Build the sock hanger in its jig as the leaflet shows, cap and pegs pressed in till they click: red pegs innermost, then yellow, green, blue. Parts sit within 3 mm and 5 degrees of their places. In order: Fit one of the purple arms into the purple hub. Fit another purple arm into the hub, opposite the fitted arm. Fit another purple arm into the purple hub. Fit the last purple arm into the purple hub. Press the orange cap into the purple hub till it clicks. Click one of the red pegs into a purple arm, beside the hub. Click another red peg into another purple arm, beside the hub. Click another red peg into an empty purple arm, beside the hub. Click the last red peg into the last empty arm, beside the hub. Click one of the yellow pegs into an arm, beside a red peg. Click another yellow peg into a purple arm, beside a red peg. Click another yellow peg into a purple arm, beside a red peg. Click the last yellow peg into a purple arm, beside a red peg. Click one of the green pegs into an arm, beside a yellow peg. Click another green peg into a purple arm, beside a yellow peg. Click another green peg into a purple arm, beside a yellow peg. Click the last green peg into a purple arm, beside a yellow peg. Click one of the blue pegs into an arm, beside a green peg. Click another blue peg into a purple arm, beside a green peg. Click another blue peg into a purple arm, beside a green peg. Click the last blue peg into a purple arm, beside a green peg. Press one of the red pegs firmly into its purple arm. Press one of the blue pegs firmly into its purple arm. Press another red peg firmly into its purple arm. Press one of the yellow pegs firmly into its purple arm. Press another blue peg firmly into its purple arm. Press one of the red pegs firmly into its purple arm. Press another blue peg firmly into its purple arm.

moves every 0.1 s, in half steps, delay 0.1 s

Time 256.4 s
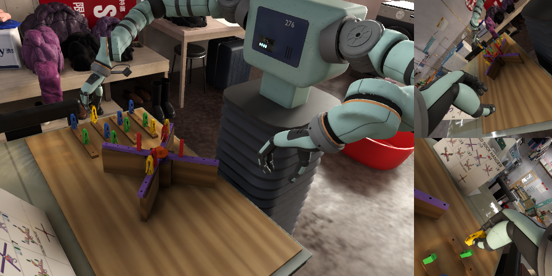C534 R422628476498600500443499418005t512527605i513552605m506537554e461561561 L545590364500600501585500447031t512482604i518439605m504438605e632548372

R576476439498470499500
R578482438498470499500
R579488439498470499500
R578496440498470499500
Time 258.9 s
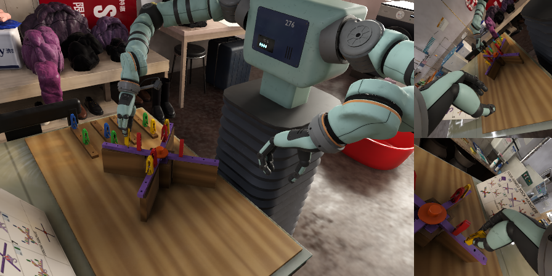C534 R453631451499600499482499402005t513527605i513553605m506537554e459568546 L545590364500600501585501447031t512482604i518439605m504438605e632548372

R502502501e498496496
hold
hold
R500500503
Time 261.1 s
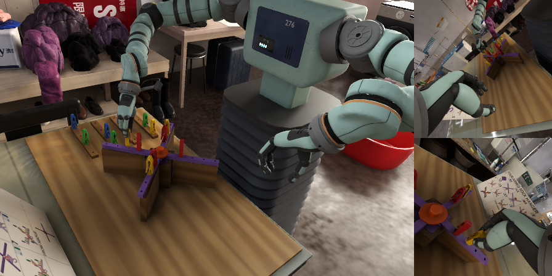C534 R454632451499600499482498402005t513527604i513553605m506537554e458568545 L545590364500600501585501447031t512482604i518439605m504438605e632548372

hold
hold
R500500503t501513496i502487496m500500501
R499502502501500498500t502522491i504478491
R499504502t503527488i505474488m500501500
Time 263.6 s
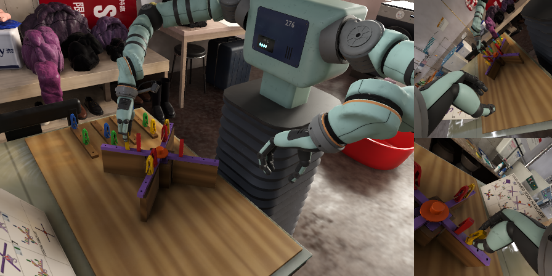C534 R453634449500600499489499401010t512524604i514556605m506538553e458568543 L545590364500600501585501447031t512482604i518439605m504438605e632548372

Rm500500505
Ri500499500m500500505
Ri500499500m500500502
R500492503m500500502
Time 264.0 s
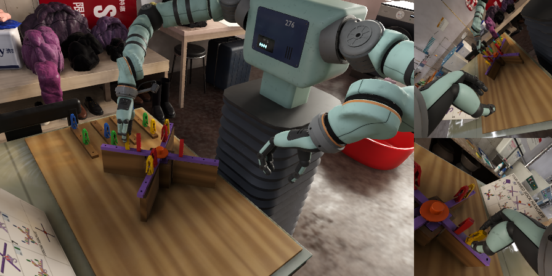C534 R453634449500600499489499401016t512520604i513559605m506537560e458568543 L545590364500600501585501447031t512482604i518439605m504438605e632548372

R500480503
R503468505
R506458524500508500500m500500501
R509456548500518500500
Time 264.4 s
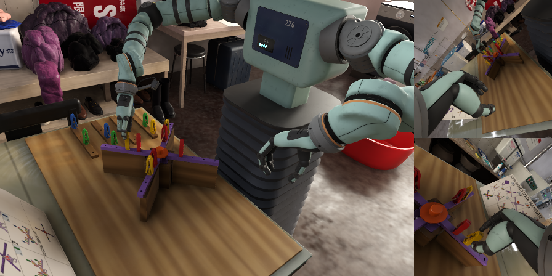C534 R453630450500600499489499401015t512520604i513559605m506537561e458566544 L545590364500600501585501447031t512482604i518439605m504438605e632548372

R516472577500528500500
R520492599501538498500
R521508608501540498500
R519518606500540500500
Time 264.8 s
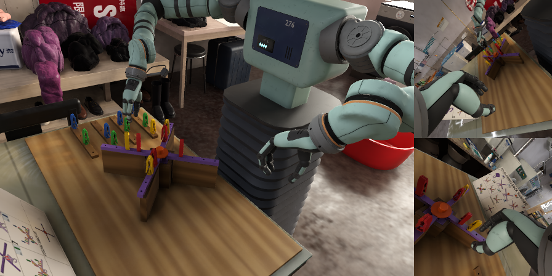C534 R456624465500600499468499405015t512520604i513559605m506537562e460561559 L545590364500600501585501447031t512482604i518439605m504438605e632548372

R519528604503540500500
R520536602503538500500
R519544598501538498500
R518550592501536498500
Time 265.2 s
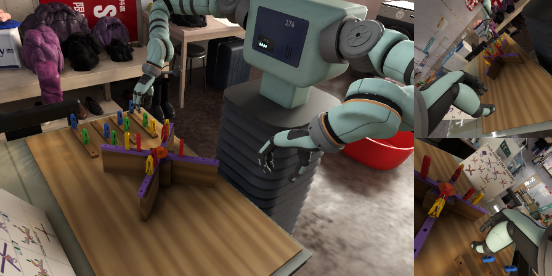C534 R460630488500600499441499419015t512520604i513559605m506537562e468560577 L545590364500600501585501447031t512482604i518439605m504438605e632548372

R517560581502530501500
R513564567502524501500
R509552542502516501500
R506536518500508500500
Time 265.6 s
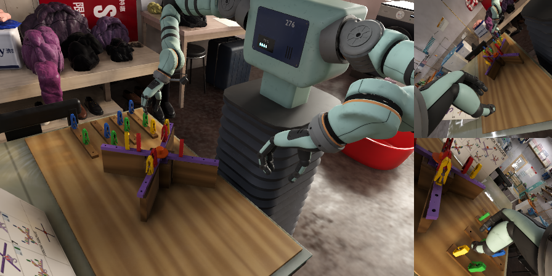C534 R464644506500600499424500435015t512520604i513559605m506537562e476564587 L545590364500600501585501447031t512482604i518439605m504438605e632548372

R502520507
R503508503
R502502501
Re494496495
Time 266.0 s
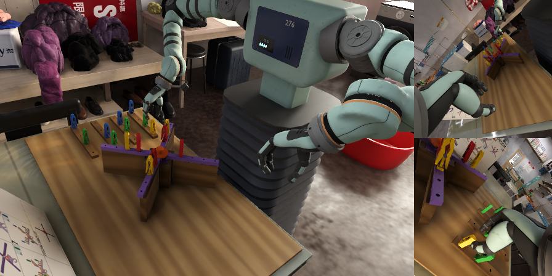C534 R464649508500600499421500438015t512520604i513559605m506537562e478568588 L544590364500600501585500447031t512482604i518439605m504438605e632548372

hold
hold
hold
R502506501
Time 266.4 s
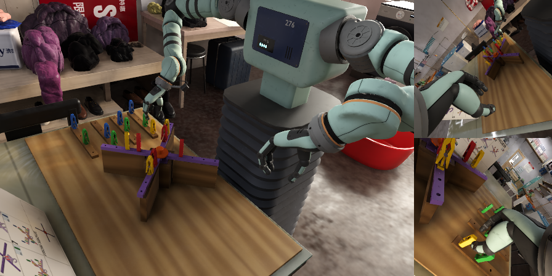C534 R464650508500600500422500438015t512520604i513559605m506537562e477567587 L545590364500600501585501447031t512482604i518439605m504438605e632548372

R502516501
R502522501
R502522501t500502500i500497500
R500518503t500504500i500495500
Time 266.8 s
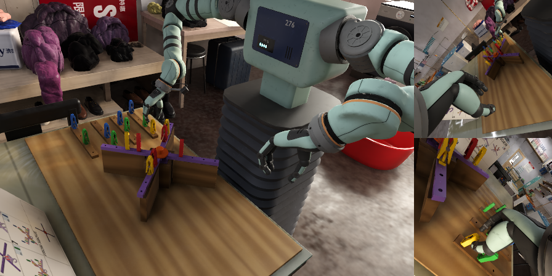C534 R464653508500600500422500438015t512520604i513559605m506537562e478570586 L545590364500600501585501447031t512482604i518439605m504438605e632548372

R502512501i500495500
R502506501t500504500i500495500
R502502501t500503500i500495500
Rt500503500i501495500
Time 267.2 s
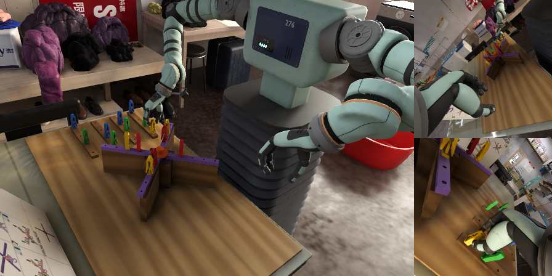C534 R464657509500600500422500438009t513524604i513553605m506537562e479573586 L545590364500600501585501447031t512482604i518439605m504438605e632548372

Rt501500500i500498499
Rt501504499i501495498m500500499
Rt501509498i502491497m500500497
Rt500510497
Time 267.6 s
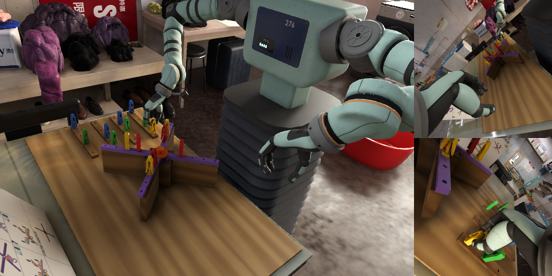C534 R464657508500600500422500438007t513524604i513551605m506537562e479573586 L545590364500600501585501447031t512482604i518439605m504438605e632548372

R502488501i501492498m500500497
R502474501t500508498m500500497
R501454496502498501500t501506499
R503436484500496500500i501492498m500500497
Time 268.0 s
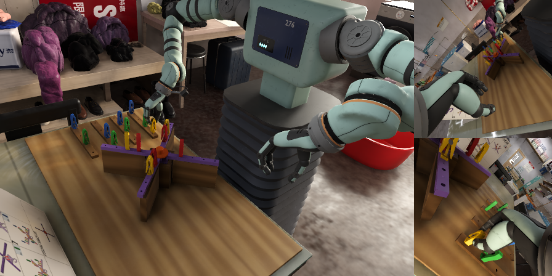C534 R464654508500600500422500438006t513526604i513551605m506537558e478571587 L545590364500600501585500447031t512482604i518439605m504438605e632548372

R505424467500492500500i501493498
R506418450500486500500t501507498i501494498m500500498
R510420440500482500500m500500498
R513424432500480500500e466480463
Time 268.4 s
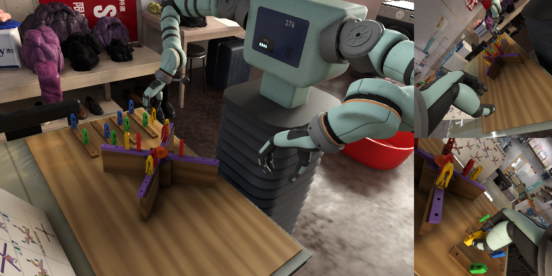C534 R465639501499600500426499433006t513525604i513550605m506537555e474564584 L545590364500600501585500447031t512482604i518439605m504438605e632548372

R519430429498478499500
R524434426500476497500
R530438423500476500500
R535442422500474500500
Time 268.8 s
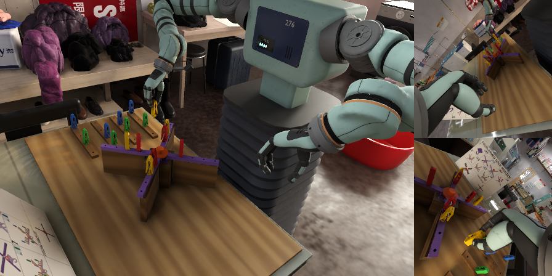C534 R469623485500600500438500422006t513525604i513551605m506537554e467561574 L545590364500600501585500447031t512482604i518439605m504438605e632548372

R541450422500472500500
R548456423498472499500
R555464424498472499500
R564474426498470499500
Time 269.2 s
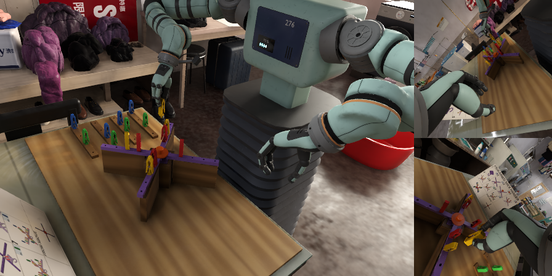C534 R478612467500600500456500410006t513525604i513551605m506537554e460564557 L545590364500600501585500447031t512482604i518439605m504438605e632548372

R570490431498470499500
R573506436498472499500
R570530447500474500500
R561552457500478500500
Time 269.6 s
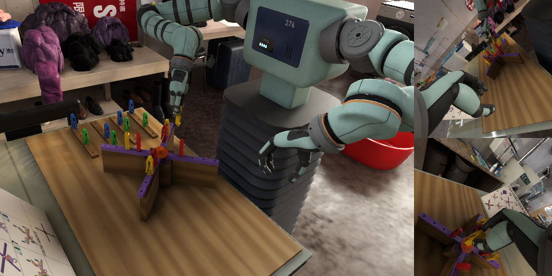C534 R493610451500600501477501403006t513525604i513551605m506537554e458569537 L545590364500600501585500447031t512482604i518439605m504438605e632548372

R545566473497484500500
R526570488497492500500
R513554498498496499500
R503532503
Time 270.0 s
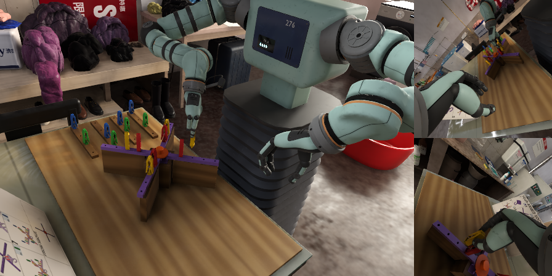C534 R503624443500600501490501401006t513525604i513551605m506537554e463581528 L545590364500600501585501447031t512482604i518439605m504438605e632548372

R500516503
R500508503
hold
hold
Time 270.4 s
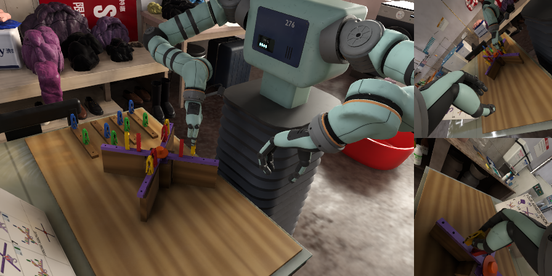C534 R504630443500600500491500400006t513525604i513551605m506537554e465584529 L545590364500600501585501447031t512482604i518439605m504438605e632548372

hold
R499502504497504500500
R497506503496508499500
R499504504
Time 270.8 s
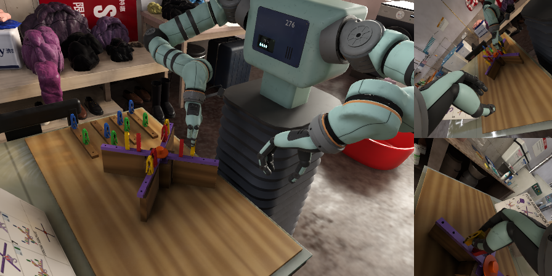C534 R503630443500600499488499401006t513525604i513551605m506537554e465585529 L545590364500600501585501447031t512482604i518439605m504438605e632548372

R500504503
hold
R500502503
hold
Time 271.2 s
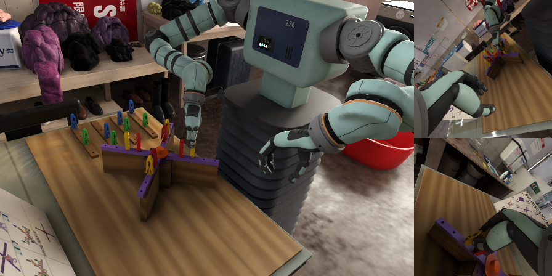C534 R503632443501600499487499401006t513525604i513551605m506537554e466586530 L545590364500600501585501447031t512482604i518439605m504438605e632548372

hold
hold
R500500503t502513496i501488496m500500501
R500502503t503522492i503479491
R500506503t504526489i505475488
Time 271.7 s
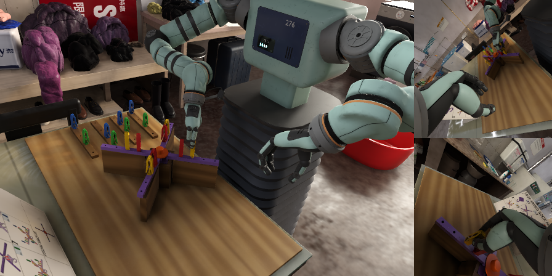C534 R503632443501600499487499401006t513526604i513551605m506537554e466586530 L545590364500600501585501447031t512482604i518439605m504438605e632548372

R502510504i504475487m500501499
R502512504t504526489i503473486
R500514503i504474487
R500516503m500500499
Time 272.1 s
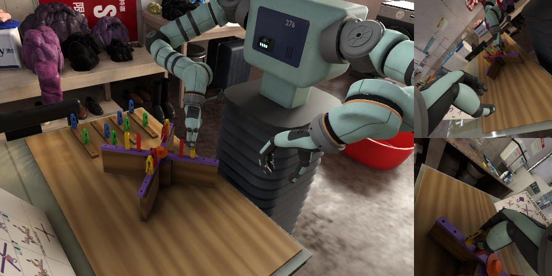C534 R503633443501600498487498401005t513527604i514550605m506538554e466587530 L545590364500600501585501447031t512482604i518439605m504438605e632548372

hold
hold
R499506504t503519493i503481492
R499502504t501506498i501494498
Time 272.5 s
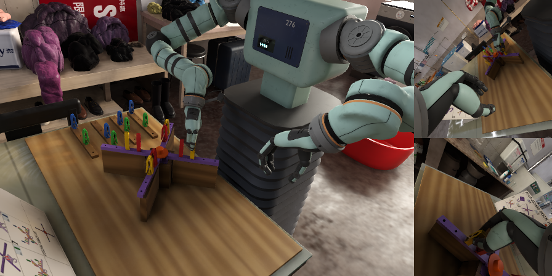C534 R503634443501600498487498401005t513527604i514550605m506538553e466588531 L545590364500600501585501447031t512482604i518439605m504438605e632548372

R500498503t499499500i499500500
R500494503t499499500i498501500
R500480503499500502500t499498500i499501500
R499466504t500498500i499502500e487478494
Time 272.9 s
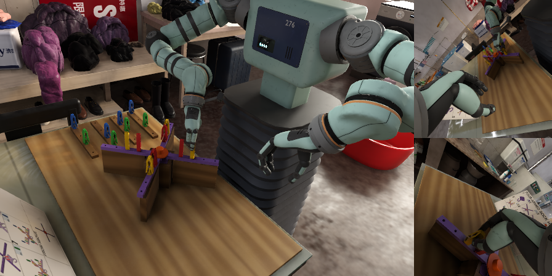C534 R503633443501600499487499401008t513524604i514552606m506538553e466587531 L545590364500600501585501447031t512482604i518439605m504438605e632548372

R487454515500504500500t500495500i499506499m500500502
R469450526500510500500t500496500m500500505
R446460544500516500500i499504500
R426474561500522500500m499500505
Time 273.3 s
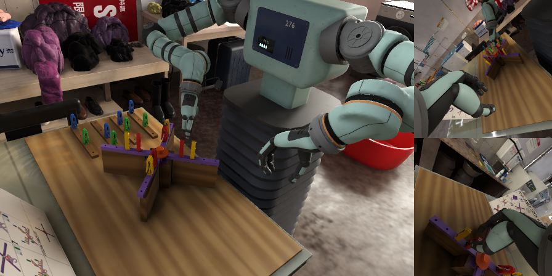C534 R498624447500600498482498402015t513520604i513557605m506538556e463581533 L545590364500600501585501447031t512482604i518439605m504438605e632548372

R423486571501524498500m499499504
R426498576503526500500m500500502
R429506579502526501500m500500502
R434510583502526501500
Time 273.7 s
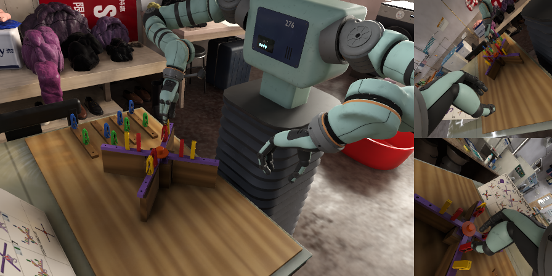C534 R481622463500600499463499407016t513520604i513559605m505537560e461573552 L545590364500600501585501447031t512482604i518439605m504438605e632548372

R440516585502526501500
R445520588500526500500m500500501
R451524590500526500500
R456528591502526501500
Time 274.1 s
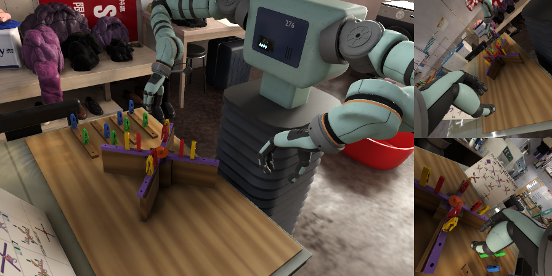C534 R468626482500600499445499416016t513520604i513559605m505537562e466565571 L545590364500600501585501447031t512482604i518439605m504438605e632548372

R460530592502524501500e531460556
R464534593503524500500e529460546
R470540593501524498500
R477546591500522500500
